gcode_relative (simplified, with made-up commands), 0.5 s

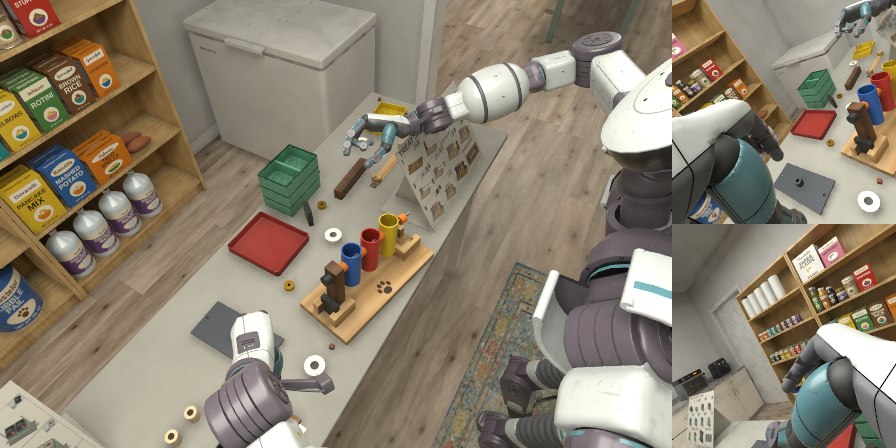R 673 -137 1128, 5 94 -35, 93 8 35, 25, tips 21 27 153, 22 90 155, 9 55 92. L 532 429 1153, 14 -14 -98, -77 61 -20, 46, tips 21 -12 153, 21 -103 155, 9 -54 92. Base. Camera 208 632 1907, 38 -53 -76, -85 -53 -6

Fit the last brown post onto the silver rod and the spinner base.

T1 G91 G1 X51.9 Y-33.7 Z-4.5 A-19.5 B-21.1 C9.4 S24.5
